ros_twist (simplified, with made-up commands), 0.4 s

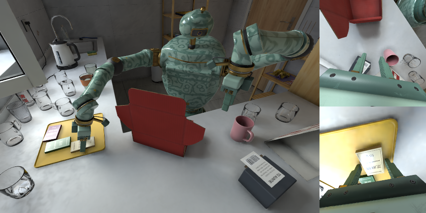R 763 -327 820, 23 -24 -94, 71 70 -1, 68. L 549 227 1045, 0 0 -100, -95 30 1, 38. Base. Camera 1037 170 1369, -73 -31 -61, -38 92 -1

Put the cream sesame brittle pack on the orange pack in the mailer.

right_twist: {linear: {x: 0.001, y: -0.001, z: -0.001}, angular: {x: 0.00, y: -0.02, z: 0.00}}
right_gripper: {position: 0.028}
left_twist: {linear: {x: 0.000, y: 0.000, z: 0.000}, angular: {x: 0.00, y: 0.00, z: 0.00}}
left_gripper: {position: 0.038}
cmd_vel: {linear: {x: 0.000, y: 0.000}, angular: {z: 0.000}}
